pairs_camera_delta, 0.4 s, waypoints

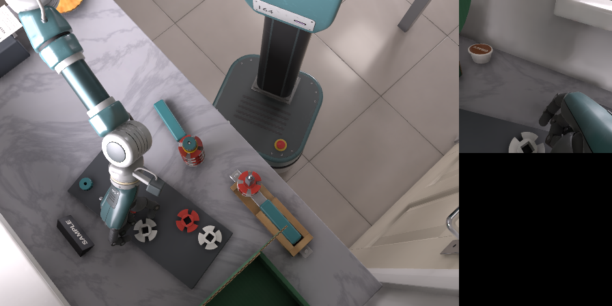R -190 162 937, 32 51 80, -69 70 -17, 33, tips 15 14 110, 15 81 111, 6 43 74, -10 41 66, -21 39 60. Camera 981, -1 -25 -97

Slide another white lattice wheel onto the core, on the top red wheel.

position x=+9 y=+10 z=+18 rotation rx=+0.0 ry=-0.1 rz=+0.4 grip=-1 thumb thumb_x=+0 thumb_y=+1 thumb_z=+0 middle middle_x=+0 middle_y=+0 middle_z=+0 ring ring_x=+0 ring_y=+0 ring_z=+0 little little_x=+0 little_y=+0 little_z=+0
